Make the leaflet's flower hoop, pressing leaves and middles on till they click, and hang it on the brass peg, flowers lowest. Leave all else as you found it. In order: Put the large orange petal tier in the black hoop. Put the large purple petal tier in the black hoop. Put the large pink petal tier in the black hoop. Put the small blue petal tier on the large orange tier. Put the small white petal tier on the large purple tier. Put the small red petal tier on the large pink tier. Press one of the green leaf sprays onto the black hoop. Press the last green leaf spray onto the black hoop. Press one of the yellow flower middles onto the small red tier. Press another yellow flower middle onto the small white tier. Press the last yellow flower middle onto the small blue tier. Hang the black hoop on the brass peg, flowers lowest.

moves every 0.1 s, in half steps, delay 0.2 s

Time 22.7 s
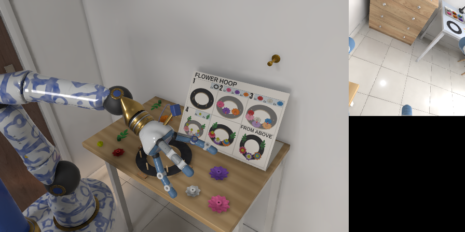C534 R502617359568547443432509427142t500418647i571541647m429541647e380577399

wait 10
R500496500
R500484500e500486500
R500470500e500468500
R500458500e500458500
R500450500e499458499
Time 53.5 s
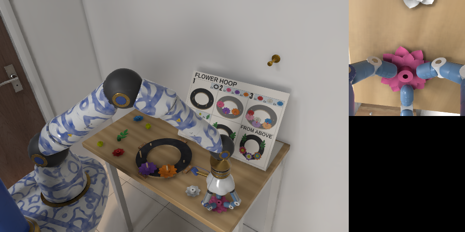C534 R526696397500600499587500549027t500478633i518511632m482510632e467578392

Rt500499500i497498501m503498501
Ri497498501m503498501
Ri501500501m503498501
Rt500503499i498499499m502499499
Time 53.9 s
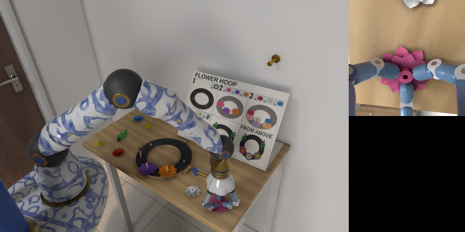C534 R526696397500600500587500550018t500480632i514508632m487507632e467578392

Rt500509496i491495494m509496494
Rt500514492i484491487m515492487
Rt500514491i483490486m516491486
Rt500513492m516491487
R499500499i483490487
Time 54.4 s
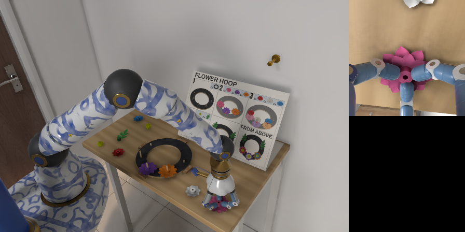C534 R526696397500600500587500550015t500482631i513508631m489506631e467579392

R499482499
R497458503
R485438516
R469432531
R446454548e455450516
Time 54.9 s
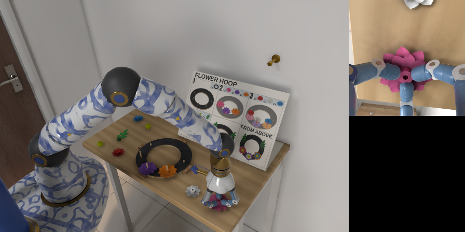C534 R526692397500600500587500549015t500482632i513508631m488506631e465576392

R431480561
R427494568
R425498570
R424500568
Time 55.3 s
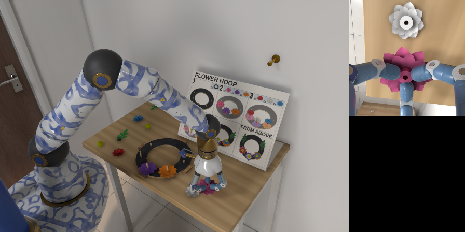C534 R515682407501600500587500549015t500482632i512508631m488506631e456566396

R424500568
R425498570
R425498570
R425500570
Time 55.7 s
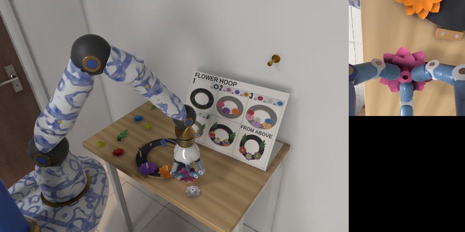C534 R497682423501600500587500549015t500482632i512508631m488506631e446558406

R425500570
R425500567
R425500567
R428500564499500501500
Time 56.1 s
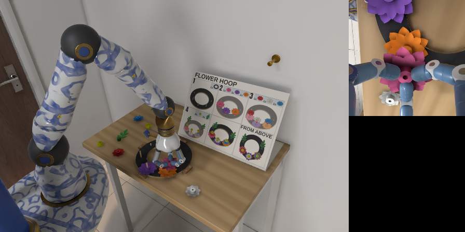C534 R483682437501600500587499549015t500482632i512508631m488506631e440555412

R434500562
R449500548e485498516
R463500533
R482500516
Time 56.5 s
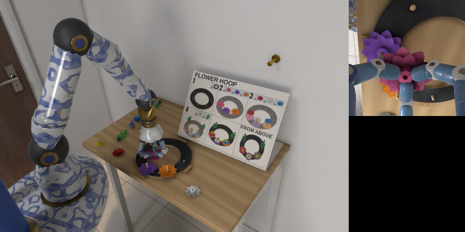C534 R467682451501600499587500549015t500482632i512508631m488506631e434553419

R494498505
Ri485489487
R500500500
R497502503
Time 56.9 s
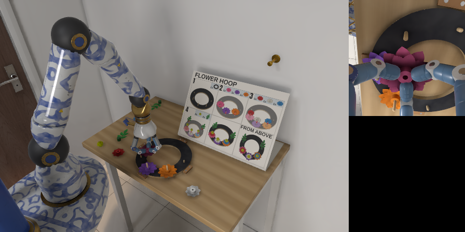C534 R462682455500600499587500549015t500482632i512508631m488506631e432553421

R482502510
R468504518
R460506525
R462510523
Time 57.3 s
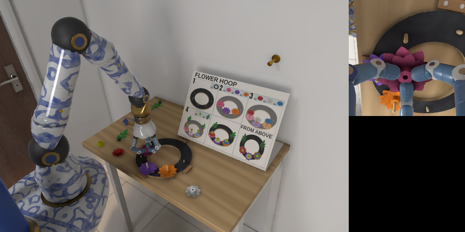C534 R460683457500600500587500549015t500482632i512508631m488506631e431553422

R475514514
R490516504
R499522501
R500528500
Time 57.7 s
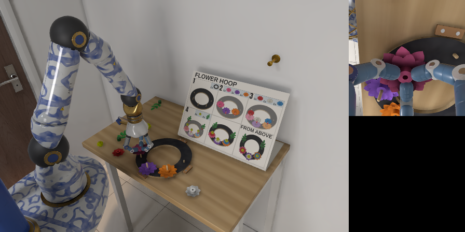C534 R453685461500600499587500549015t500482632i512508631m488506631e430553425

R500534500
R500534500
R500522500
hold
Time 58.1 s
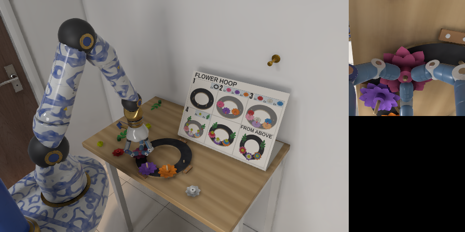C534 R453691461500600500587500549015t500482632i512508631m488506631e434556429

hold
hold
R500502500t500510494i488491490m513494490
R500504500t500503498i496497497m505498497
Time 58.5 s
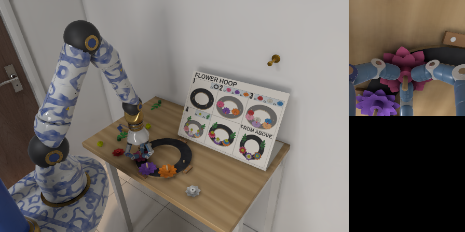C534 R453694461500600500587500549015t500482632i512508631m488506631e435558431

R500500500t500499500i501500500m499500500
R500490500t500498500i501501500m499501500
R500470500t500498500i502501500m498501500
R500452508t500498500i502501500m498501500
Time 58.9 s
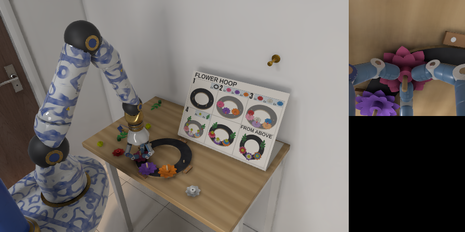C534 R453693461500600500587500549018t500480632i514508632m487507632e435558431

R495450539t500494500i506503500m494504500
R492458575t500489501i511506500m488507500
R489476599i511506501m488507501
R488492607t500495501
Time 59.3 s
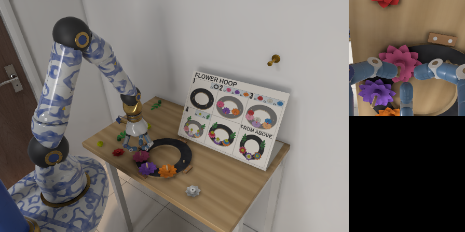C534 R452683469500600500587500549030t500474632i519511632m482510632e430554429

R487500611t500499500m496503501
R485502610e514534557
R485502610
R488502610
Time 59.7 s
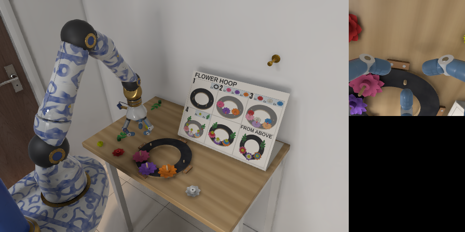C534 R450682490500600499587501549045t500469633i526515633m474515632e431559438

R487500611503498500500
R487502611
R487510606
R488518597
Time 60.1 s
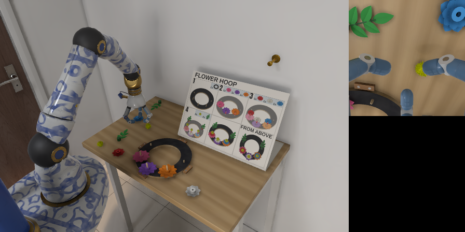C534 R447682517499600499587501550045t500469633i526515633m474515633e432571455

R492524575
R496526549
R500518524
hold
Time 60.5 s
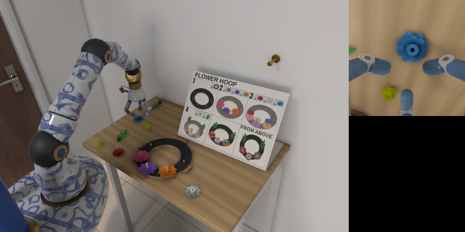C534 R445686533499600499587501550045t500469633i526515633m474515633e431581464

hold
hold
R494506503t500501500i498499500m502499500
R488514505t500503500i496497500m504497500
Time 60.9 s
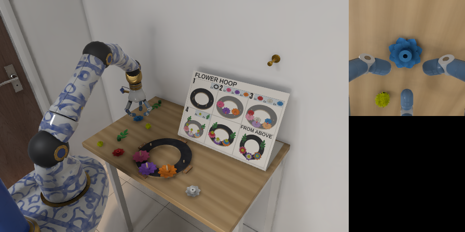C534 R445688534500600500587500550045t500469633i526515633m474515633e431584466

R487522506
R488526505t500503500i496497500m504497500
R493526501t500505500i495498500m504498500
R496522501t500505500i495498500m505498500
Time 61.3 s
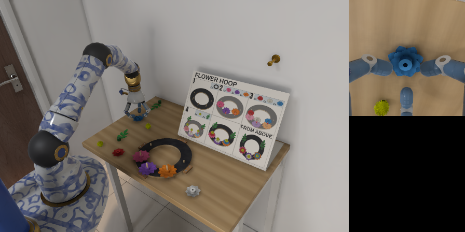C534 R442691536500600500587500550038t500472633i523513633m477513633e430585468

R497518500t500504500i495498500m505498500
R500512500t500503500i496497500m504498500
R500510497499500499500t500503500i496498500m504498500
R499510499t500503501i496498501m504498501
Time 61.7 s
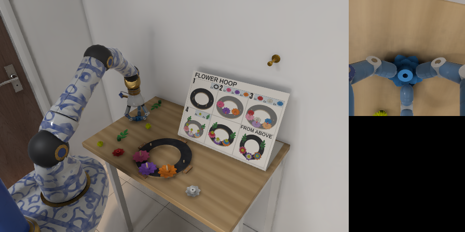C534 R442695536500600501587500550027t500477632i518511632m482511632e430588469

Rt500503501i496498501m503498501
Rt500503501m503498501
Rt500504501i499499501m503498501
Rt500499501i502500501m503498501
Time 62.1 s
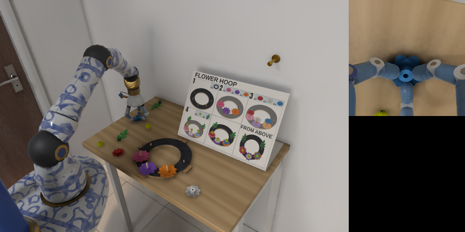C534 R441695536501600500587499550017t500482632i513508632m487508632e430588470

Rt500501499i498498499m502499499
Rt500506495i490493493m508495493
Rt500512492i484490487m514492488
Rt500514492i482489486m516491487
Rt500513492
